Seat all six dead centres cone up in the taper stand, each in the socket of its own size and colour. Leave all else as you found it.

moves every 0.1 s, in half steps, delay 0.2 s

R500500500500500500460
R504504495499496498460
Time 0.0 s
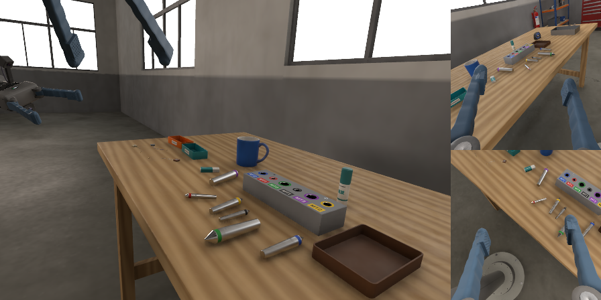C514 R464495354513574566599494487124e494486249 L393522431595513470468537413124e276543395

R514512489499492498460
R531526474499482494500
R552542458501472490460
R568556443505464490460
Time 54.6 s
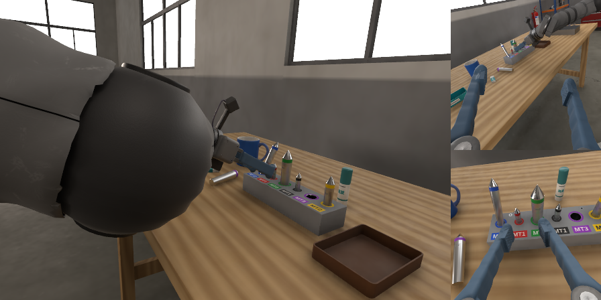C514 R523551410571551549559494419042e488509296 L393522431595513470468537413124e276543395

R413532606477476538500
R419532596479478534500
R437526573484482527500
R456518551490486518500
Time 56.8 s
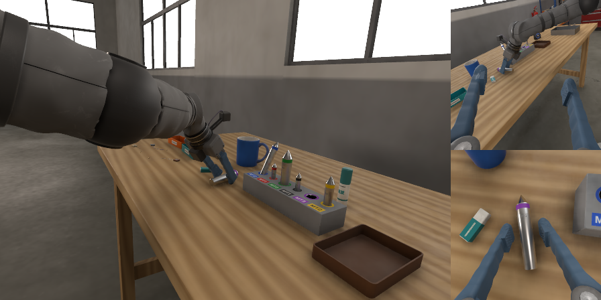C514 R505569439541578547575500434042e472507326 L393522431595513470468537413124e276543395

R501500502500500500460
hold
R500500500500500500465
hold
hold
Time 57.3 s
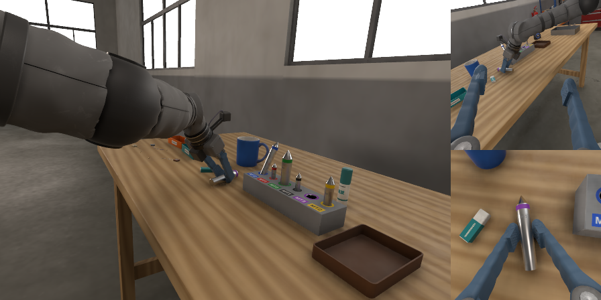C514 R505569439541578547575500434022e472507326 L393522431595513470468537413124e276543395

hold
R500496500
R499490498
R497482492
R497472483
R493468459
R487466435
R484474406
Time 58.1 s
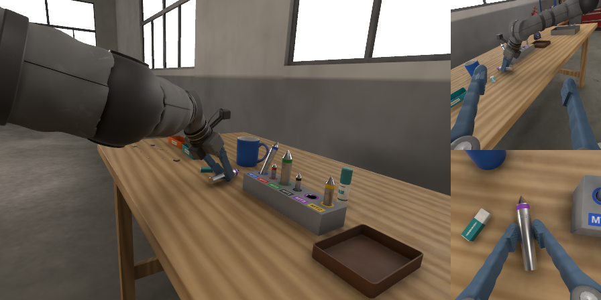C514 R505566437541578547575500434022e475506322 L393522431595513470468537413124e276543395

R480484390
R479496381
R478502379
R479512388
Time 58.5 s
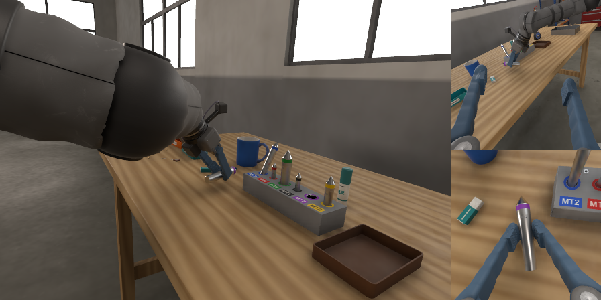C514 R502562421541578547575500434022e485507305 L393522431595513470468537413124e276543395

R482522403
R488530432
R492530458
R497526481
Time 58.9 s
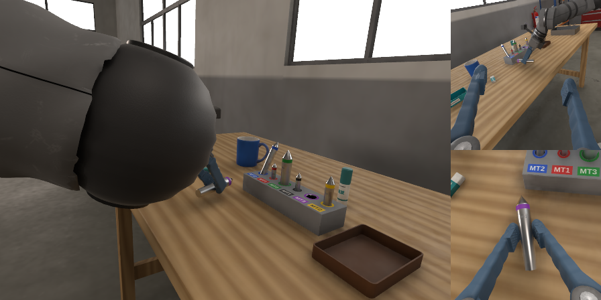C514 R499565402541578547575500434022e490509289 L393522431595513470468537413124e276543395

R497518492
hold
hold
hold
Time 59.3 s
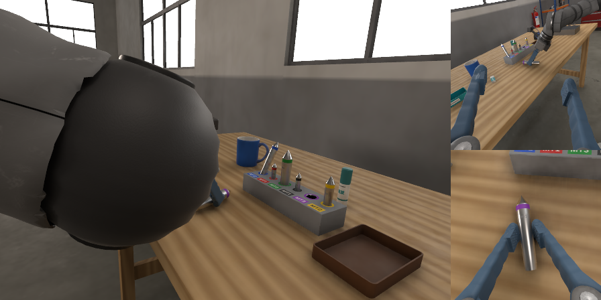C514 R498569399541578546575500434022e490511287 L393522431595513470468537413124e276543395

R500500500500500500521
hold
hold
hold
hold
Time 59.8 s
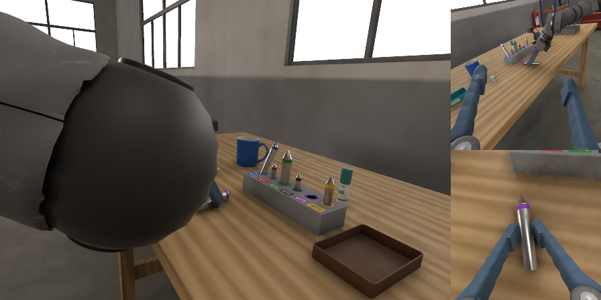C514 R498569399541578547575500434039e490511287 L393522431595513470468537413124e276543395

hold
R499498498
R498492497
R494482494497500502500
R494474494493500507500
R497470495480500517500
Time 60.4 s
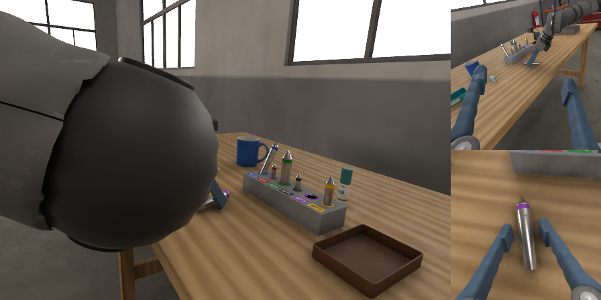C514 R498568398541578547575500434043e490510287 L393522431595513470468537413124e276543395

R498468497468500527500
R503472501455500538500
R503476505448500545500
R504482507447500547500
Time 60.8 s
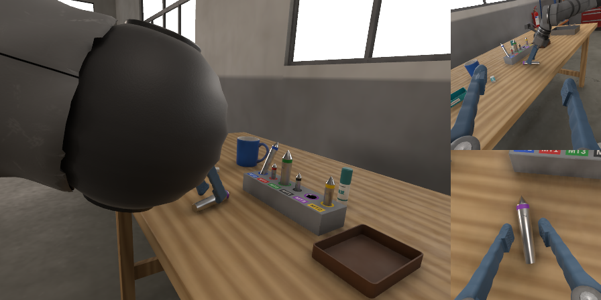C514 R497563397532588536575500434043e491502294 L393522431595513470468537413124e276543395

R503484508450500545500
R501488506461500536500
R500492504473502524500
hold
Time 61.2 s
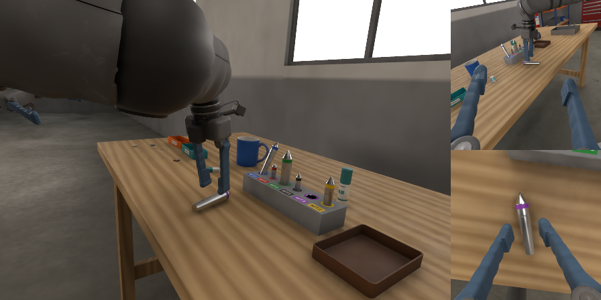C514 R498560399506600507575500434043e484493313 L393522431595513470468537413124e276543395

R500498500
R500500500500500500500
hold
hold
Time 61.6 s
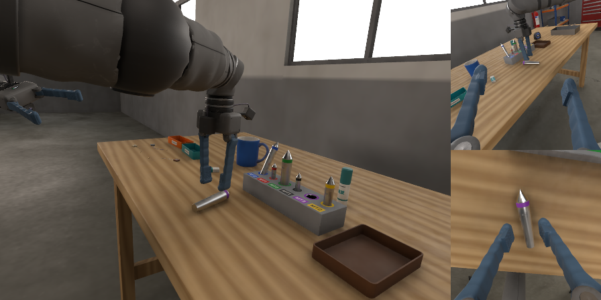C514 R498560399498600498575500434043e481492319 L393522431595513470468537413124e276543395

R502516499
R502532499
R499548498
R499554498
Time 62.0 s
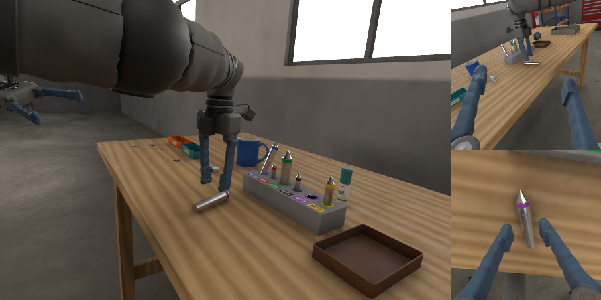C514 R498562399498600498575500434043e481493318 L393522431595513470468537413124e276543395

R497546499
R500534500
R500518500500500500500
hold
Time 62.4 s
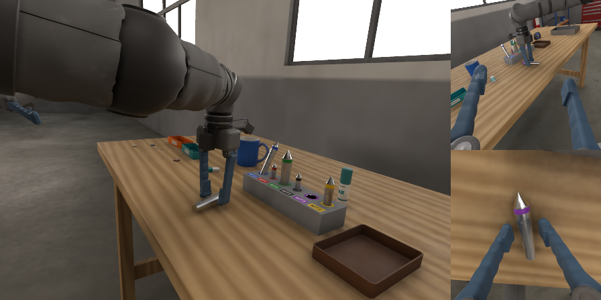C514 R498570399498600498575500434043e480498319 L393522431595513470468537413124e276543395

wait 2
R500500500500500500460
R500500500500500500460
R500500500500500500460
hold
R500500500500500500461
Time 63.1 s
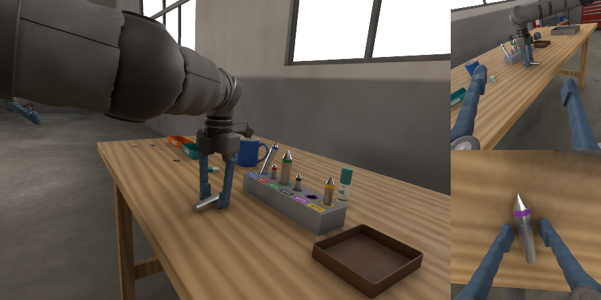C514 R498571399498600498575500434039e480498319 L393522431595513470468537413124e276543395

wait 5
R500494500
R500484500
R504466500501500497500
R513448499504502491500
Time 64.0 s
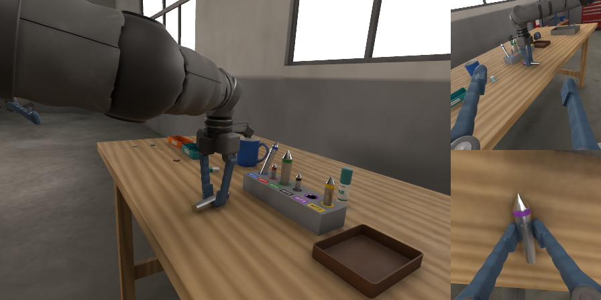C514 R498570399498600498575500434022e480498319 L393522431595513470468537413124e276543395

R532430494509508478500e532456461
R550420490517512463500e543450440
R569420485525516449500e546452424
R579428483532518442500e543464419
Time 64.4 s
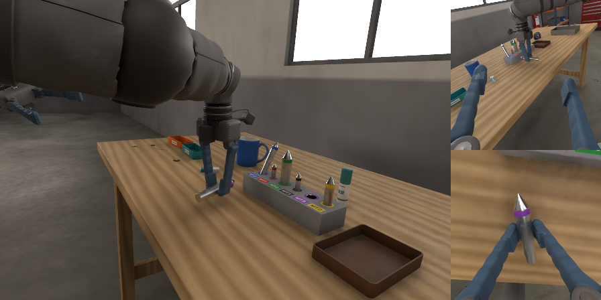C514 R503560398510599503572494431022e484492313 L393522431595513470468537413124e276543395

R587440481536520437500
R590446481538518436500
R588454482541518437500
R588458482542516436500
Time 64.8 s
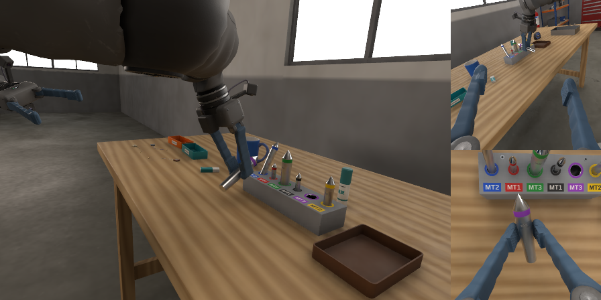C514 R518549395547586519560485421022e491487299 L393521431595513470468537413124e276543395

R587464481545514436500
R587470481546512438500
R587476481548510437500
R587482481549508439500
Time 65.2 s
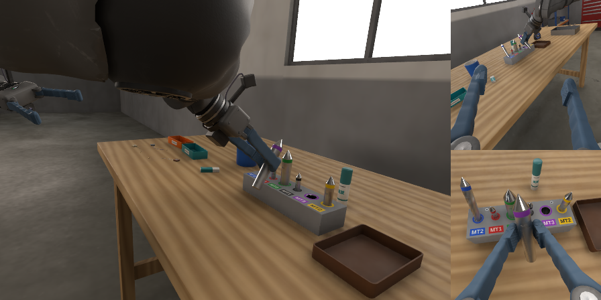C514 R533542392577556532546487412022e494493289 L393522431595513470468537413124e276543395

R584490483545506444500
R577496487538502452500
R561504495527502464500
R544508498517500478500
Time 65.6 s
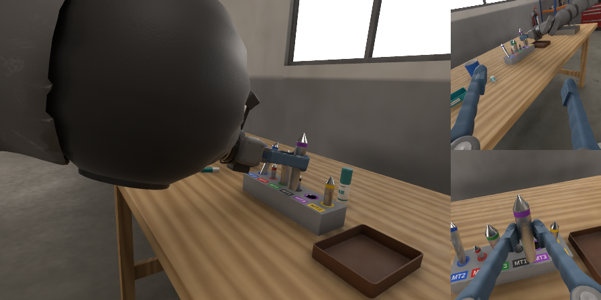C514 R548540389591517539540497408022e492503284 L393522431595513470468537413124e276543395

R527508502507500489500
R517506501
R508504502
hold
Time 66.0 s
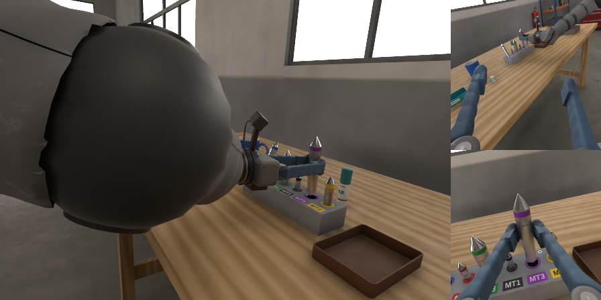C514 R554541389592505540540500408022e491507285 L393522431595513470468537413124e276543395

hold
hold
R501504497498500504500
R501510497498500508500
R501516497e501494502
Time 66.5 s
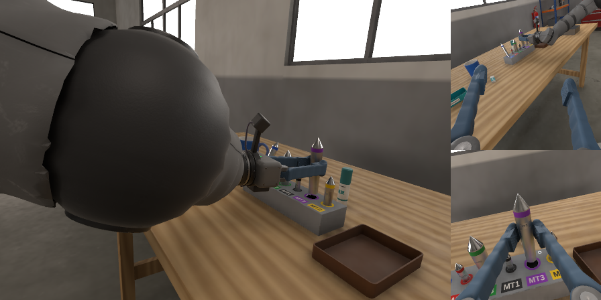C514 R554542389592506540540500408022e491507286 L393522431595513470468537413124e276543395

R500518500
R500512500
R500506500
hold
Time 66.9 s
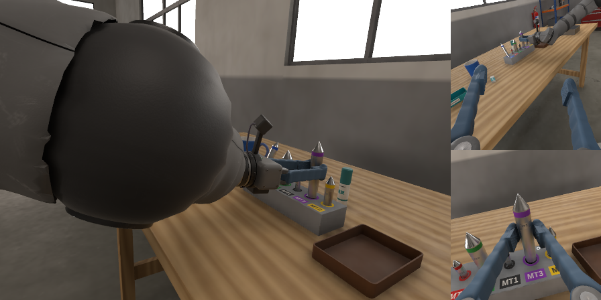C514 R554545389591509540540501408022e491507286 L393522431595513470468537413124e276543395

hold
R500498500
R500500500
R500512500
R500526500
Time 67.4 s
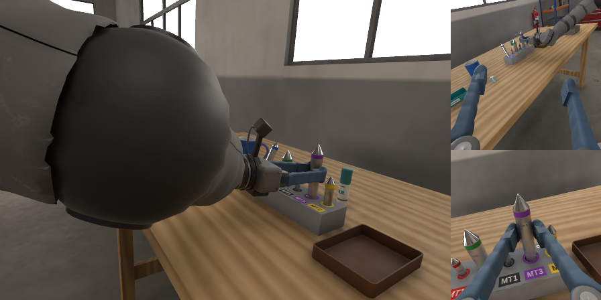C514 R554545389591509540540501408022e491507286 L393522431595513470468537413124e276543395

R500538500
R500542500
R500538500
R499532498
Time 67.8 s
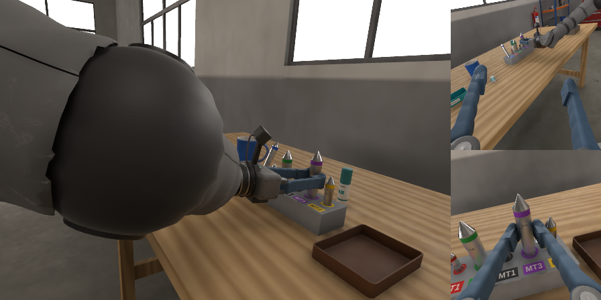C514 R554551389591509540540501408022e490510287 L393522431595513470468537413124e276543395

R499526498
R499520498
hold
hold
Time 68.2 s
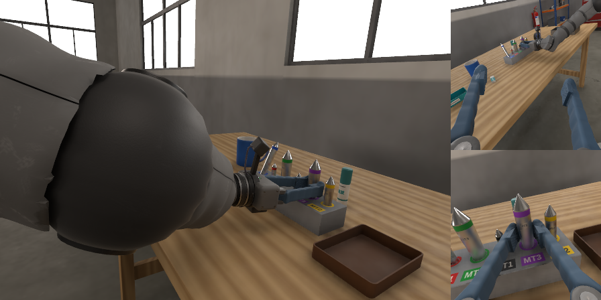C514 R554554389591508540540501408022e489512288 L393521431595513470468537413124e276543395

R499518498
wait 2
R499512498
R499504498
R499496498
R499490498
